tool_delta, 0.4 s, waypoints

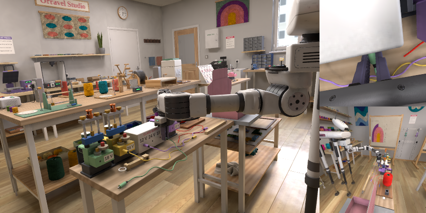R 0 396 1079, -5 100 4, 66 0 75, 12. Camera 445, -1 21 98, 100 7 0

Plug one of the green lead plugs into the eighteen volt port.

R513499500500500500488
